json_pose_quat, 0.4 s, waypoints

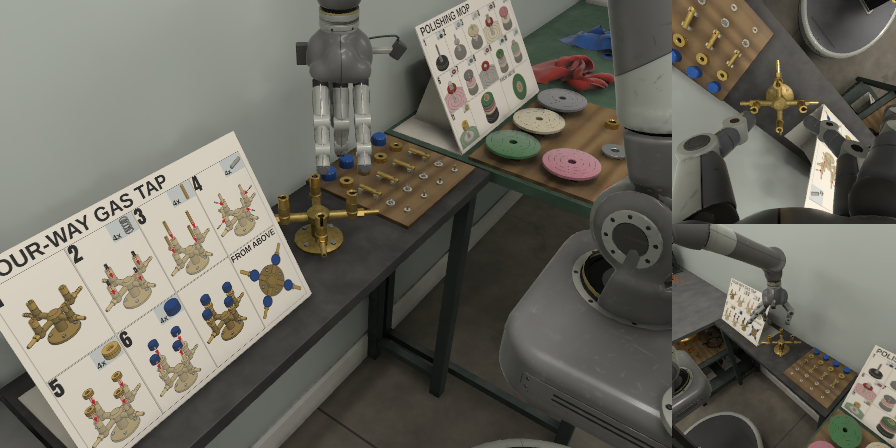R 552 -35 235, 0 0 -100, -65 76 0, 66, tips 0 -51 176, 30 125 157, 0 37 178, -30 125 156. Base. Camera 8 666 727, 49 -62 -61, -79 -62 0
{"arm": {"position": [0.552, -0.035, 0.235], "rotation": [0.001, 0.348, -0.937, -0.002], "gripper": 0.066, "thumb": [0.000, -0.051, 0.176], "index": [0.030, 0.125, 0.157], "middle": [0.000, 0.037, 0.178], "ring": [-0.030, 0.125, 0.156]}, "base": [0.000, 0.000, 0.000]}

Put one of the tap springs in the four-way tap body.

{"arm": {"position": [0.541, -0.068, 0.177], "rotation": [-0.001, 0.413, -0.911, -0.001], "gripper": 0.034, "thumb": [0.000, -0.033, 0.176], "index": [0.030, 0.124, 0.156], "middle": [0.000, 0.023, 0.178], "ring": [-0.030, 0.124, 0.156]}, "base": [0.000, 0.000, -0.001]}
